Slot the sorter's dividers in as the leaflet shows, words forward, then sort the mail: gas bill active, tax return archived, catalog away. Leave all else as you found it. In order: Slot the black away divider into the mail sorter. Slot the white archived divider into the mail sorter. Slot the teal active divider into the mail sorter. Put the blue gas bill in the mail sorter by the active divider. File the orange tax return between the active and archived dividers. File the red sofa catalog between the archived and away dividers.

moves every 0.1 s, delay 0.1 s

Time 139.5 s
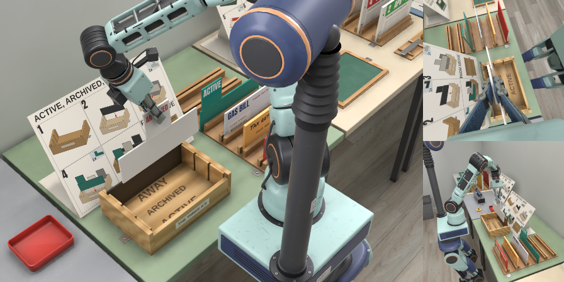C543 R463740530535589528572493431004e521644523

R497523493
R499516498
R501510500
R500506501
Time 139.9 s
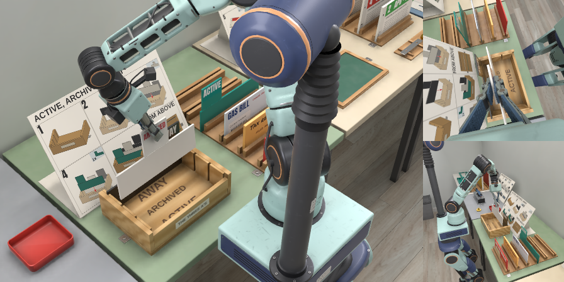C543 R462750527535590527572493431004e515648526

hold
R500501500
hold
hold
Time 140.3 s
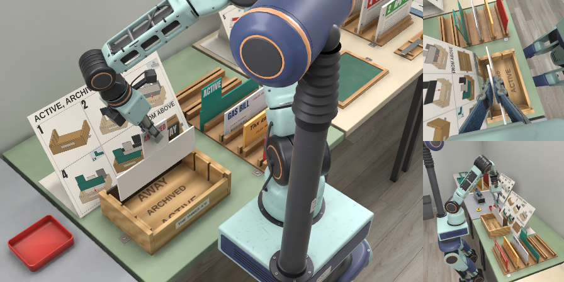C543 R462751527534590527572493431004e515649527

hold
R499504499500501499500
R499508498
R499508499
R500506500
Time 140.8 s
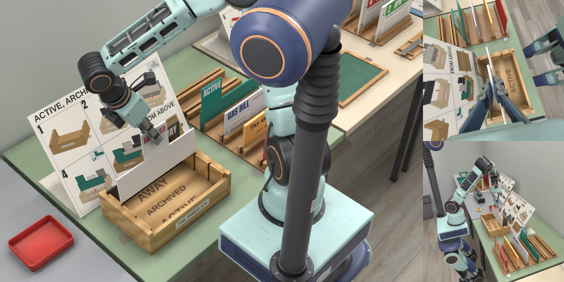C543 R462753527536590527572492431004e513650527

R500503500
R499502501
R498501501
R498501502
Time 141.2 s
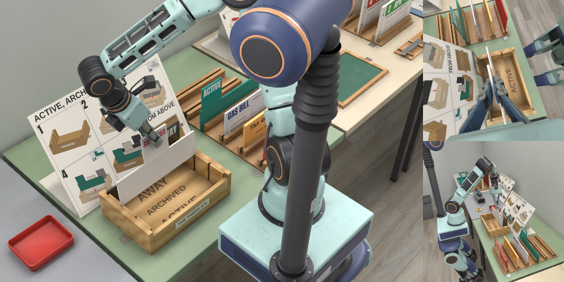C543 R462755527535590527572492431004e512651528

R499501501
R500502500501500501500
R502503498502500502500
R503503497
